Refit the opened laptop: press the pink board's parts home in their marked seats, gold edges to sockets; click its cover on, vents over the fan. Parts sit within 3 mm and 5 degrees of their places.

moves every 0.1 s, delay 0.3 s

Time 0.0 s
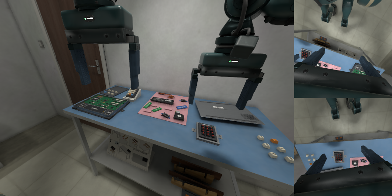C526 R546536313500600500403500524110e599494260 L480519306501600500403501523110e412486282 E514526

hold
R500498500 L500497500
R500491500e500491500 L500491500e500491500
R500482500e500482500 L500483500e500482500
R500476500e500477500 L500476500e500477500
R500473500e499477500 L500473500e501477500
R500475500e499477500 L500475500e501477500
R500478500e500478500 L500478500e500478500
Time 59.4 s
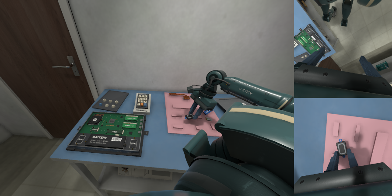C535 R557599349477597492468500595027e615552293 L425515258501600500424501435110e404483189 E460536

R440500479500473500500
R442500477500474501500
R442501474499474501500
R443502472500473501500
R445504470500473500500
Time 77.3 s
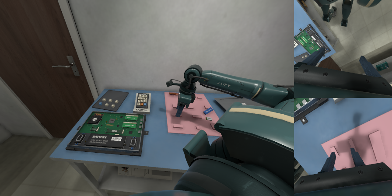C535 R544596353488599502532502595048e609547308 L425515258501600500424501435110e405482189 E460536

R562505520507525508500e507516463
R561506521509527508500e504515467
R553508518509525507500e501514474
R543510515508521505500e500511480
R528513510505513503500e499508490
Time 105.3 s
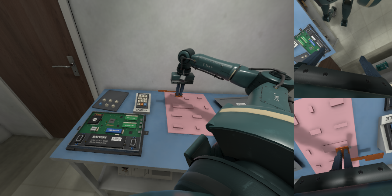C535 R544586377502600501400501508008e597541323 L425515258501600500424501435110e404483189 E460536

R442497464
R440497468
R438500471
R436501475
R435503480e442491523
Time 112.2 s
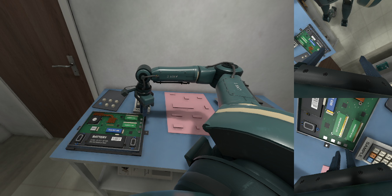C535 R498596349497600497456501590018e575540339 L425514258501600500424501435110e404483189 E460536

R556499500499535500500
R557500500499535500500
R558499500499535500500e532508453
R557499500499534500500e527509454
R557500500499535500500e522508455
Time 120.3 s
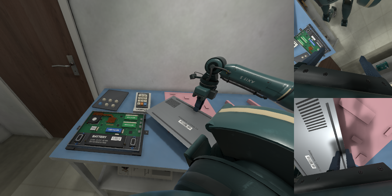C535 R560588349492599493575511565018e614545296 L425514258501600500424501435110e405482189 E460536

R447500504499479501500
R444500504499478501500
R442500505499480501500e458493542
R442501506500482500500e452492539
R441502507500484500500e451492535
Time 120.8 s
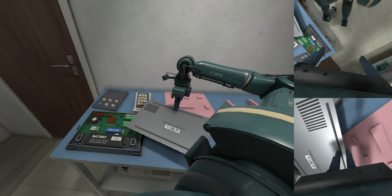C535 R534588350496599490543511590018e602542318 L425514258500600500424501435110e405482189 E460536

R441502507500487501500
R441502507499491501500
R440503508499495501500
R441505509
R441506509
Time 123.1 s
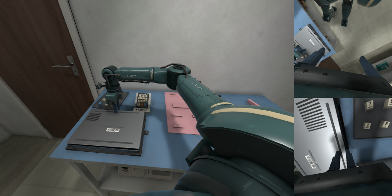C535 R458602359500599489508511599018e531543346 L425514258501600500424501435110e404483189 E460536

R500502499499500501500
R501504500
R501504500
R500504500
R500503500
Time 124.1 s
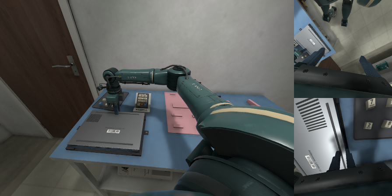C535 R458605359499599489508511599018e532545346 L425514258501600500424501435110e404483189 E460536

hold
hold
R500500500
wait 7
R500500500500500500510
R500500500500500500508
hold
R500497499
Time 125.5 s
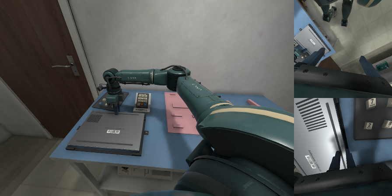C535 R458606359499599489508511599018e531545346 L425514258501600500424501435110e404483189 E460536

R500494497
R499490489501500500500
R498489478503500500500
R497491466504500500500
R496495458505500499500
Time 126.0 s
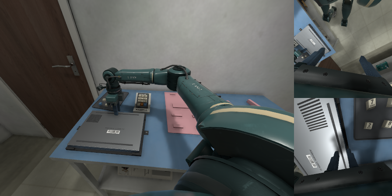C535 R458604359499599489508511599026e532544346 L425514258501600500424501435110e404483189 E460536

R496500459505500499500
R497503466504500499500
R498506478
R498508488501500500500
R499507495
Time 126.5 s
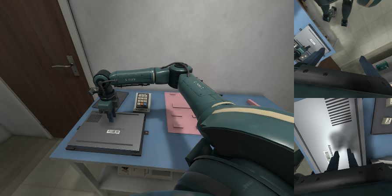C535 R456601341500600497508503600026e532542346 L425514258501600500424501435110e404483189 E460536

hold
hold
hold
R500502500
R500504500
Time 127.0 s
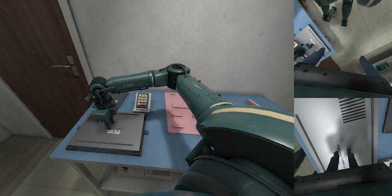C535 R456604335500600499508501600026e531543346 L425514258501600500424501435110e404483189 E460536

R500505500
R500505501
R500506500
R500507500
R500509500
R500512500
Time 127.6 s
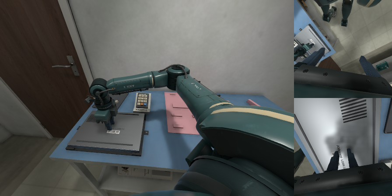C535 R456605335500600499508501600026e531544346 L425514258501600500424501435110e404483189 E460536

R500514500
R500516500
R500519500
R500521500
R500501501
hold
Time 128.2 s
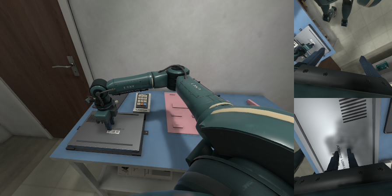C535 R455606335500600499508501600026e530544346 L425515258500600501424501435110e404483190 E460536

hold
hold
hold
hold
R500493499500500500524
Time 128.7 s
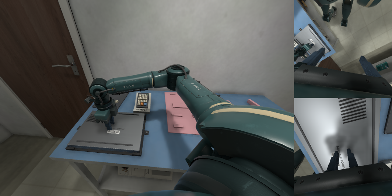C535 R455605335500600499508501600026e530544346 L425514258501600500424501435110e404483189 E460536

R501484499
R501471499
R503461498
R507457495
R511459491
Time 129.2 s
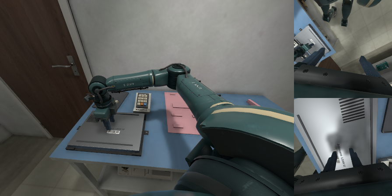C535 R456601335500600499508501600044e531543346 L425514258501600500424501435110e404483189 E460536

R517463487
R521467484
R521475484
R517483487
R510491493
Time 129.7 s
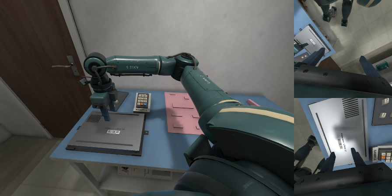C535 R462580330500600499508501600050e535534346 L425514258501600500424501435110e404483189 E460536

R503497497
hold
hold
hold
hold
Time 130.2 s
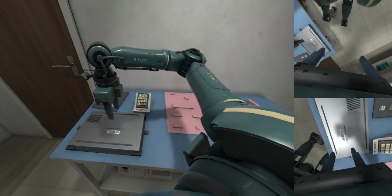C535 R467573326500600499508501600050e540530346 L425514258501600500424501435110e404483189 E460536

hold
R500501500
hold
hold
hold
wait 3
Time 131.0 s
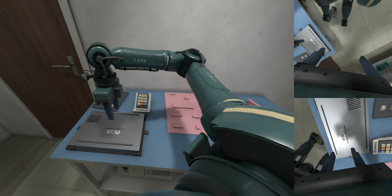C535 R467573326500600499508501600050e540531346 L425514258501600500424501435110e404483189 E460536

hold
hold
hold
hold
hold
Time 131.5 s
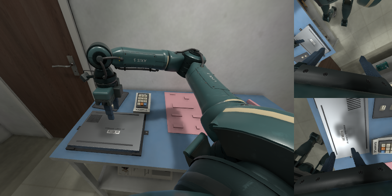C535 R467573326500600499508501600050e540531346 L425514258501600500424501435110e404483189 E460536

done
